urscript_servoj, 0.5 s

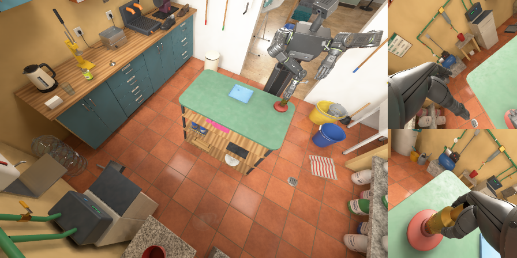R joints 102 11 -121 110 55 -75 122, 476 4 1000, 0 1 -100, 98 -20 0, 43, tips 12 11 104, 17 67 105, 3 65 106, -10 60 102, -23 62 92. L joints 131 18 -107 74 -78 71 -134, 590 32 1349, 0 0 -100, -99 17 0, 81, tips 13 10 103, 18 -89 104, 3 -90 105, -11 -90 102, -24 -88 86. Torso joints 818. Base. Camera 1669 -403 2045, -49 -19 -85, -36 93 0
servoj([1.7750, 0.1860, -2.1069, 1.9259, 0.9617, -1.3141, 2.1308]) # right
rq_move(120) # right
set_thumb([0.012, 0.011, 0.104]) # right
set_index([0.017, 0.067, 0.105]) # right
set_middle([0.003, 0.065, 0.106]) # right
set_ring([-0.010, 0.060, 0.102]) # right
set_little([-0.023, 0.062, 0.092]) # right
servoj([2.2866, 0.3073, -1.8712, 1.2913, -1.3581, 1.2440, -2.3423]) # left
rq_move(0) # left
set_thumb([0.013, 0.010, 0.103]) # left
set_index([0.018, -0.089, 0.104]) # left
set_middle([0.003, -0.090, 0.105]) # left
set_ring([-0.011, -0.090, 0.102]) # left
set_little([-0.024, -0.088, 0.086]) # left
set_torso([0.818])
set_base([0.000, 0.000, 0.0000])

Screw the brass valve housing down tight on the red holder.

servoj([1.7996, 0.2525, -2.1418, 1.9774, 0.8661, -1.1527, 1.9598]) # right
rq_move(103) # right
set_thumb([0.012, 0.008, 0.104]) # right
set_index([0.017, 0.071, 0.105]) # right
set_middle([0.002, 0.068, 0.106]) # right
set_ring([-0.010, 0.063, 0.102]) # right
set_little([-0.023, 0.065, 0.092]) # right
servoj([2.2868, 0.3076, -1.8715, 1.2933, -1.3587, 1.2434, -2.3407]) # left
set_base([0.000, 0.000, 0.0002])
